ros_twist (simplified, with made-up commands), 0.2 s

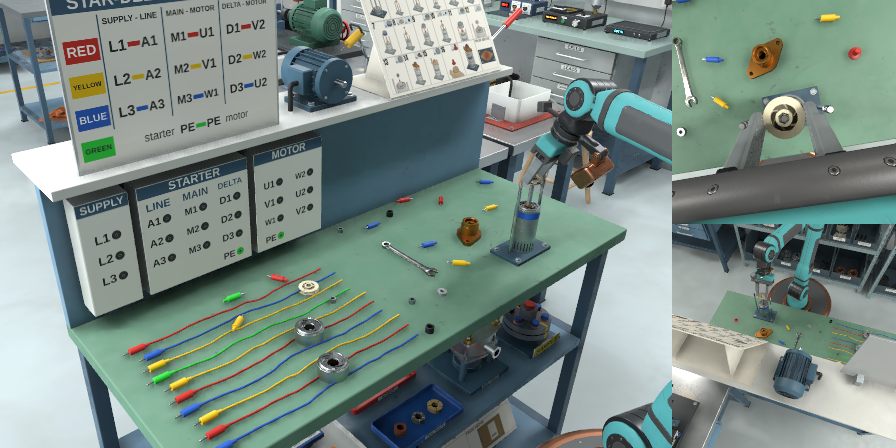R 496 -76 204, 42 3 -91, 7 -100 0, 43. Base. Camera -304 1097 811, 70 -53 -48, -60 -80 2

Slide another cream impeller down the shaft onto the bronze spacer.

twist: {linear: {x: 0.001, y: -0.003, z: -0.105}, angular: {x: 0.00, y: 0.00, z: 0.00}}
gripper: {position: 0.037}
cmd_vel: {linear: {x: 0.000, y: 0.000}, angular: {z: 0.00}}
